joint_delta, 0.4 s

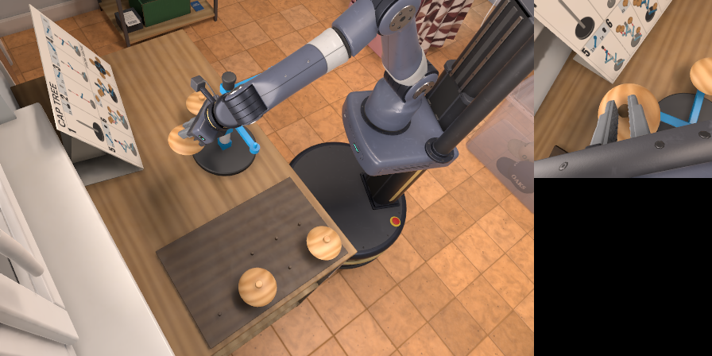R joints -16 44 72 137 -43 73, 682 72 209, 54 -33 -77, -51 -86 1, 16. Torso joints 457. Base. Camera 707 644 1005, -21 -45 -87, -97 20 13

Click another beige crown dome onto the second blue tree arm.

R521513490501516484492 B500500500
